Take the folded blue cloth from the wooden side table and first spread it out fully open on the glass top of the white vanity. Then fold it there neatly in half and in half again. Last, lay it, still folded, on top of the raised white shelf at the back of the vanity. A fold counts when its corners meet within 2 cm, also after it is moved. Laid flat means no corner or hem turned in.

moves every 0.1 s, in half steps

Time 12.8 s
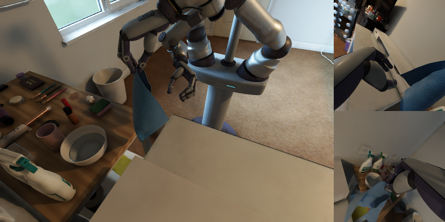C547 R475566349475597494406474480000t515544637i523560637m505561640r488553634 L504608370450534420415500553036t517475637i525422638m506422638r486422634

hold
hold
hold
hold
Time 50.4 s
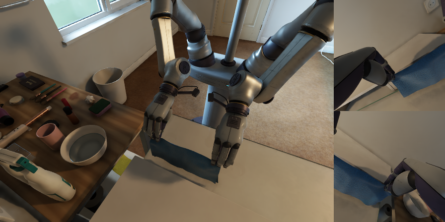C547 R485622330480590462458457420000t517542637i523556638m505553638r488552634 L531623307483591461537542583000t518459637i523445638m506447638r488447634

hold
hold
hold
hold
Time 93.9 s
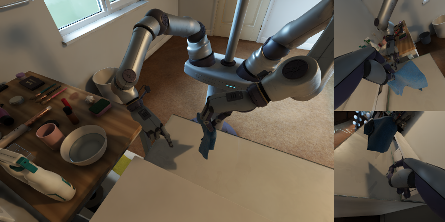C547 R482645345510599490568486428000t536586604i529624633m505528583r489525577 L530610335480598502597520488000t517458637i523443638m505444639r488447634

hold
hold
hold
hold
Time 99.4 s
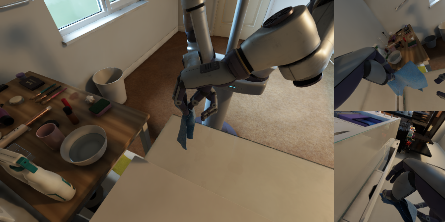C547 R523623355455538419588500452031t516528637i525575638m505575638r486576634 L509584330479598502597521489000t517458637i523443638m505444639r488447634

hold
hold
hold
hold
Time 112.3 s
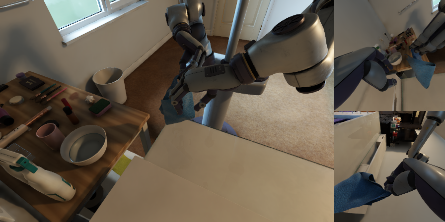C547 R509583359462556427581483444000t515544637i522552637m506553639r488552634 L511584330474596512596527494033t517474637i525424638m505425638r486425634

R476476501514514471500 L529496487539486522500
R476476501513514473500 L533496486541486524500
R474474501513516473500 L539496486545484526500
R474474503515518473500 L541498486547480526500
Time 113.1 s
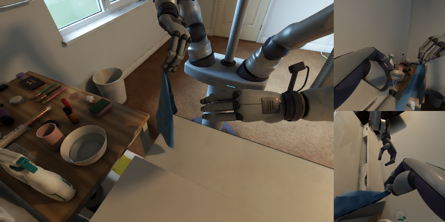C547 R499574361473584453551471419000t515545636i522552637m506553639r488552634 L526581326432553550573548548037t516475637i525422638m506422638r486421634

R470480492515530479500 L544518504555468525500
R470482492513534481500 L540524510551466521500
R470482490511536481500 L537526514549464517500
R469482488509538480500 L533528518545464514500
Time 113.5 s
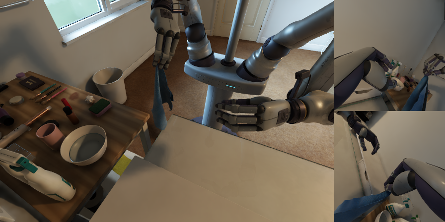C547 R493570360477592468525474407000t516545636i522552637m506553639r488552634 L535585327412521544548532582037t516475637i525422638m506422638r486421634

R471486486509540482500 L529530519540464510500
R471488484507542484500 L523532525536464506500
R473490485505542484500 L521530527532464504500
R473492485503542486500 L513528529524464499500
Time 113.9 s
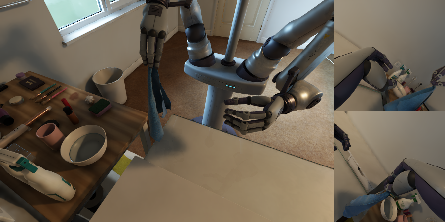C547 R487568357482596480492478403000t516545636i522552637m505553639r488552634 L541591331402506520521509597037t516475637i525422638m505422638r486421634

R473492483501540490500 L506526530518466497500
R473496483498540492500 L500526532514470493500
R473496483496542492500 L494524532512472491500
R475494483494540494500 L488520529508472490500
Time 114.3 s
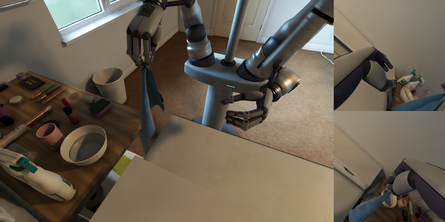C547 R481567353484597485461479410000t516545636i522552637m505552638r488552634 L542597337401510497497497600037t516475637i525422638m506422638r486421634

R477496483492538494500 L484520529505472488500
R481498487492534496500 L481516529501474486500
R483498489492534498500 L476516531499474486500
R488498491492530500500 L479516527499472486500
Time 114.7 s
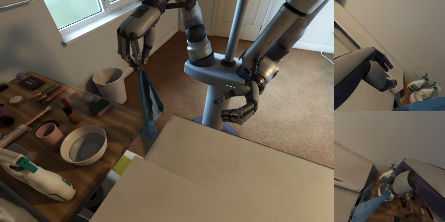C547 R476566350483597484437477426000t516545636i522553637m505552638r488552634 L539601343405520476475497597037t516475637i525422638m506422638r486421634

R490498494492524500500 L479518529499472486500
R494498498494514500500 L479516529497472486500
L477516527497470488500
L479518529497470490500
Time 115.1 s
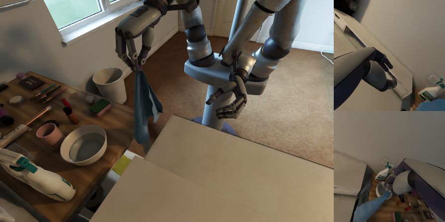C547 R475565349481597482429474435000t516545636i522553637m506552638r488552634 L535605348415529456455503589037t516475637i525422638m506422638r486421634

L479520529498468492500
L479518527500466494500
L481516525502466496500
L481516525504466500500
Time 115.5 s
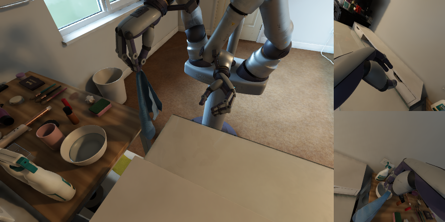C547 R475565349481597482429474434000t516545636i522553637m505552638r488552634 L531609353430533436434507575037t516475637i525422638m505422638r486421634

L483516523506466502500
L485514519508464504500
L487510513508468506500
L494506508504482506500
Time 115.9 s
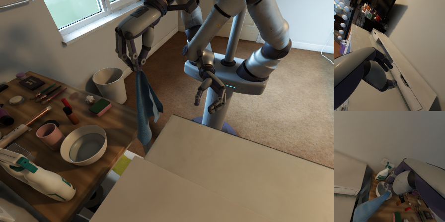C547 R475566349481597482429474434000t516545636i522553637m506552638r488552634 L529613357448534422417501555037t516475637i525422638m506422638r486421634

L498500502
L500500500500500500500
hold
L500500500
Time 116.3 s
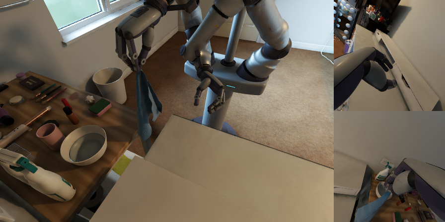C547 R475566349481597482429474434000t516545636i522553637m506552638r488552634 L529613358450534420415500553037t516475637i525422638m505422638r486421634

hold
hold
hold
hold
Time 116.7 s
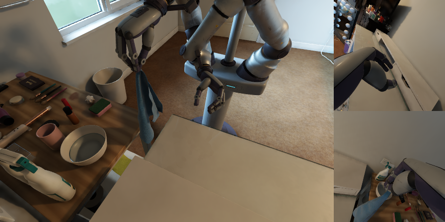C547 R475566349481597482429474434000t516545636i522553637m505552638r488552634 L529613358450534420415500553037t516475637i525422638m505422638r486421634

hold
hold
hold
hold
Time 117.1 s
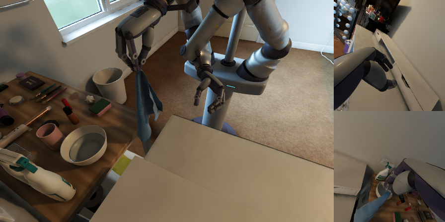C547 R475566349481597482429474434000t516545636i522553637m506552638r488552634 L529613358450534420415500553037t516475637i525422638m505422638r486421634

hold
hold
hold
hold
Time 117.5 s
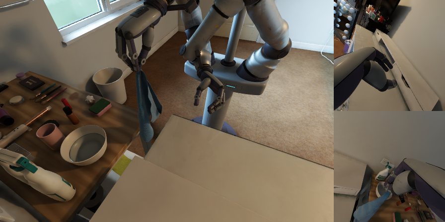C547 R475566349481597482429474434000t516545636i522553637m506552638r488552634 L529613358450534420415500553037t516475637i525422638m505422638r486421634

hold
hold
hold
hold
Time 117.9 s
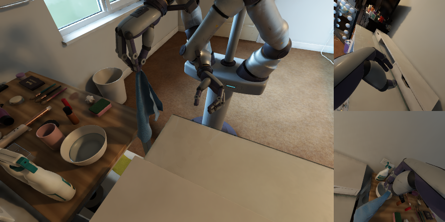C547 R475566349481597482429474434000t516545636i522553637m505552638r488552634 L529613358450534420415500553037t516475637i525422638m505422638r486421634

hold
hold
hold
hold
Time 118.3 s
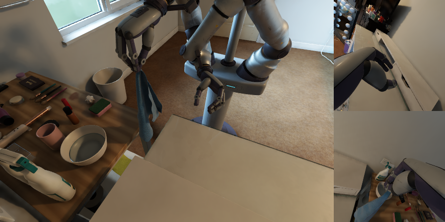C547 R475566349481597482429474434000t516545636i522553637m505552638r488552634 L529613358450534420415500553037t516475637i525422638m505422638r486421634

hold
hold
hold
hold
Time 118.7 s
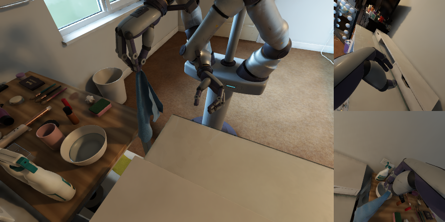C547 R475566349481597482429474434000t516545636i522553637m506552638r488552634 L529613358450534420415500553037t516475637i525422638m505422638r486421634

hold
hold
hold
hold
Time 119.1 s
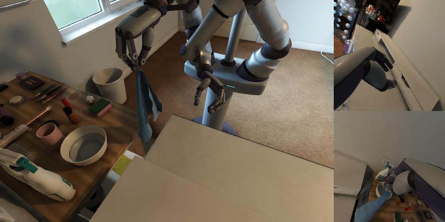C547 R475566349481597482429474434000t516545636i522553637m505552638r488552634 L529613358450534420415500553037t516475637i525422638m505422638r486421634

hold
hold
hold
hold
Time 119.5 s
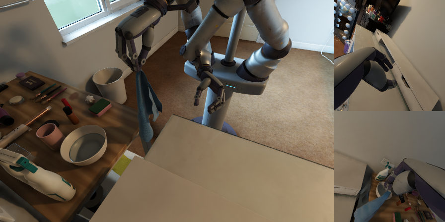C547 R475566349481597482429474434000t516545636i522553637m505552638r488552634 L529613358450534420415500553037t516475637i525422638m505422638r486421634

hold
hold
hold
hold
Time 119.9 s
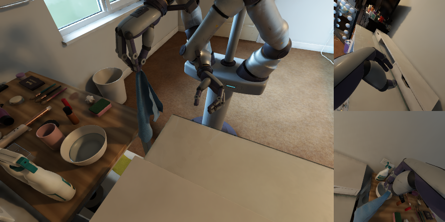C547 R475566349481597482429474434000t516545636i522553637m506552638r488552634 L529613358450534420415500553037t516475637i525422638m505422638r486421634

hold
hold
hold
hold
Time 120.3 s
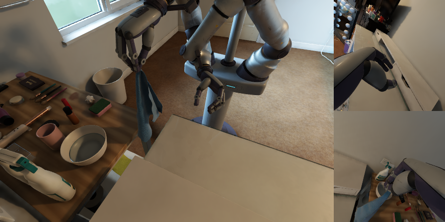C547 R475566349481597482429474434000t516545636i522553637m506552638r488552634 L529613358450534420415500553037t516475637i525422638m506422638r486421634

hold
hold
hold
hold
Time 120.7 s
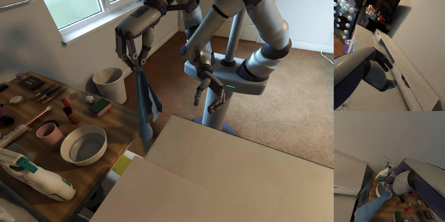C547 R475566349481597482429474434000t516545636i522553637m505552638r488552634 L529613358450534420415500553037t516475637i525422638m506422638r486421634

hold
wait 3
R504492496502492500500 L498498500513502513500t500498500i500501500m500501500r500501500
R512484493502484500500 L498498500529504527500
R527476489500476500500 L500498502536504534500t500499500
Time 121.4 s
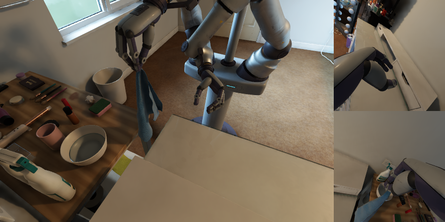C547 R476564349482597482433474430000t516545636i522553637m505552638r488552634 L528613358445536425417486554035t516474637i525423638m505423638r486422634

R533476486498472500500 L498500502538504536500
R527484489498470500500 L498500502542502542500
R516494495500468500500 L498500502544502544500
R510498497500468500500 L496500504546500544500
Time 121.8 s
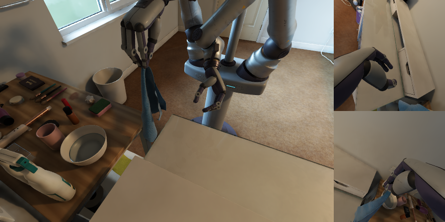C547 R482561346487597478451474417000t516545636i522552637m506552638r488552634 L527613359432538437428446544034t516474637i525423638m505423638r486422634

R512498495500468500500 L496502504548498546500
R514498495500468500500 L494502504550498547500
R518498495500468500500 L496504506552496549500
R520500495500468500500 L494504506552494549500
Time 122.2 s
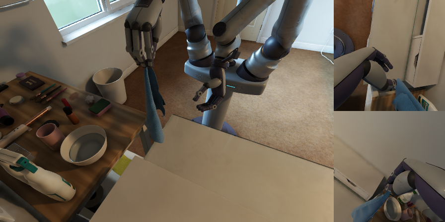C547 R485560345492597475472474408000t515545636i522552637m505553639r488552634 L525613360421532447454413516034t516474637i525423638m506423638r486422634

R522500493500468500500 L494506508554494549500
R522500493502468500500 L494506508554494547500
R520498493502468500500 L494506508554494547500
R520500493500468500500 L492506506554492547500
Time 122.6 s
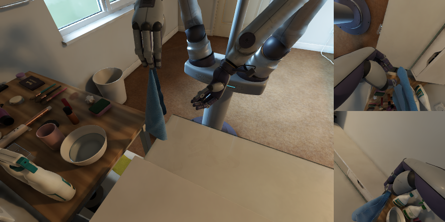C547 R490560344498597474495474403000t515545636i522552637m506553639r488552634 L523614362414521453489404476034t516474637i525423638m506423638r486422634

R522500493500468500500 L494508508554492545500
R522500493500468500500 L494510510554494545500
R522500491500468500500 L494508508554494543500
R520500493500468500500 L494506506554492543500
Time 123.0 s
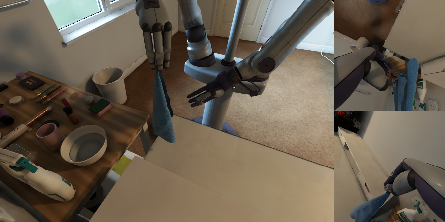C547 R495560342504597474518474405000t515545636i522552637m505553639r488552634 L521614364412510453523423441034t516474637i525423638m506423638r486422634

R520500493502468500500 L494506508552492541500
R520500493500468500500 L494506508548494538500
R522500493500466500500 L494506506548496538500
R520500493500468498500 L496506506544496536500
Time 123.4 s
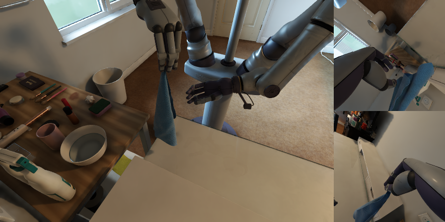C547 R500560341510597476541474412000t515545636i522552637m506554639r488552634 L520614365414503450545460420034t516474637i525423638m505423638r486422634

R520500491502468498500 L496506504542494534500
R518500493500472500500 L494504506538496532500
R516502493500478500500 L494504504533498528500
R506500498500488500500 L498502504517498517500
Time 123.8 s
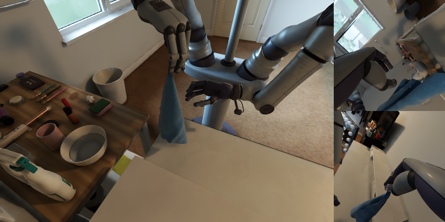C547 R505560339515597479558474423000t515545636i522552637m506554639r488552634 L519615366416498446554497416034t516474637i525423638m506423638r486422634

R502500500 L500502502
hold
L500502500500500500500
hold
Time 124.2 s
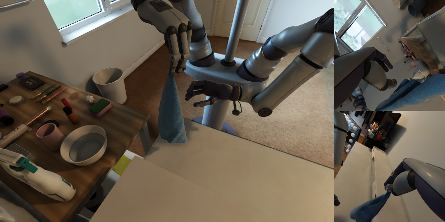C547 R505560339516597479559474424000t515545636i522552637m505554639r488552634 L519615366416496446554500416034t516474637i525423638m505423638r486422634

hold
hold
hold
hold
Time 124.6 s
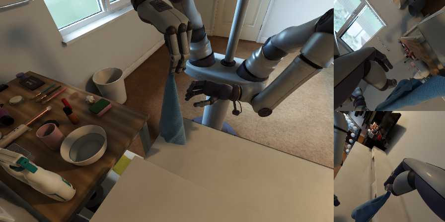C547 R505560339516597479559474424000t515545636i522552637m506554639r488552634 L519615366416496446554500416034t516474637i525423638m506423638r486422634

hold
hold
hold
hold
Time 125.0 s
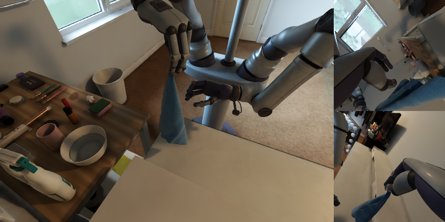C547 R505560339516597479559474424000t515545636i522552637m506554639r488552634 L519615366416496446554500416034t516474637i525423638m506423638r486422634

hold
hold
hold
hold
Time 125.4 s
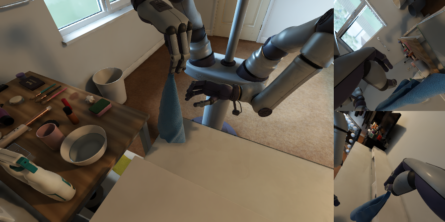C547 R505560339516597479559474424000t515545636i522552637m505554639r488552634 L519615366416496446554500416034t516474637i525423638m505423638r486422634

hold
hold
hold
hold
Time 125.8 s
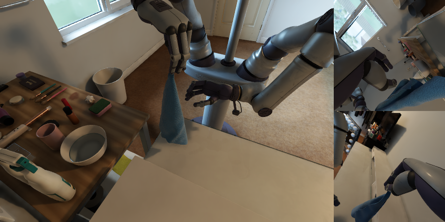C547 R505560339516597479559474424000t515545636i522552637m505554639r488552634 L519615366416496446554500416034t516474637i525423638m506423638r486422634

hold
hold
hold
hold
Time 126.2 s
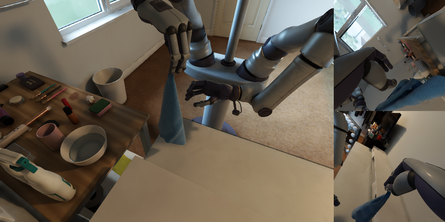C547 R505560339516597479559474424000t515545636i522552637m505554639r488552634 L519615366416496446554500416034t516474637i525423638m506423638r486422634

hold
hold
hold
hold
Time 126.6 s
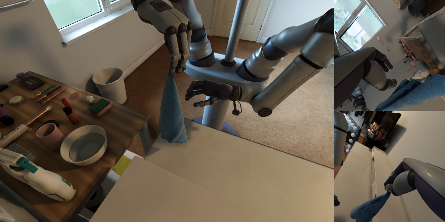C547 R505560339516597479559474424000t515545636i522552637m506554639r488552634 L519615366416496446554500416034t516474637i525423638m506423638r486422634

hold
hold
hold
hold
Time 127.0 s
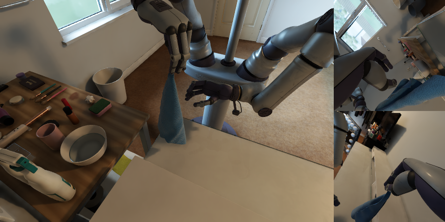C547 R505560339516597479559474424000t515545636i522552637m506554639r488552634 L519615366416496446554500416034t516474637i525423638m506423638r486422634

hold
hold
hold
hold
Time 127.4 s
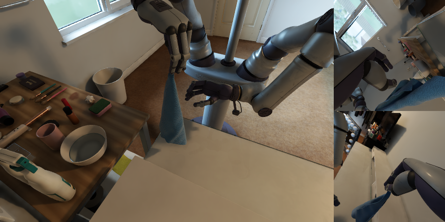C547 R505560339516597479559474424000t515545636i522552637m506554639r488552634 L519615366416496446554500416034t516474637i525423638m505423638r486422634

L498498498487502489500t500498500m500501500r500501500
L494498496471504479500t500497499r500502500
R500500500 L494496496461506474500t500493499i500503500m500502500
L494498496459506472500t500499500i500499500m500501500
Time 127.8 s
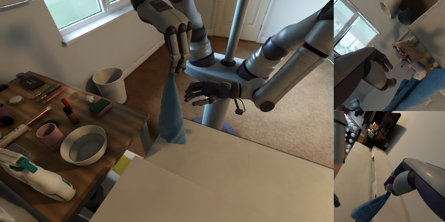C547 R505560339516597479559474424000t515545636i522552637m506554639r488552634 L518615365414498449550478417030t517470636i525424638m505424638r486424634

L494496496455506470500t500497500i500501500m500501500
L492496494452508466500t500503500
L492496494452508466500
L492496494450508465500
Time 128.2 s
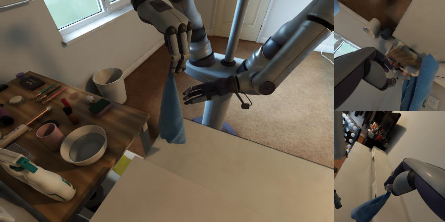C547 R505560339516597479559474424000t515545636i522552637m506554639r488552634 L516614364411502454535439429029t517471636i525425638m506425638r486424634

L490496494448508463500
L488496493448508461500
L490494494446508461500
L490494492446508461500
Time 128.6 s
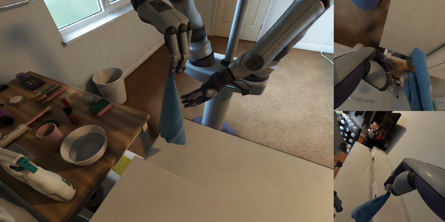C547 R505560339516597479559474424000t515545636i522552637m506554639r488552634 L514613363409510459509409459030t516472636i525425638m505425638r486424634

L488496491446508459500
L486498491448506459500
L486498493448506457500
L486494493446506457500
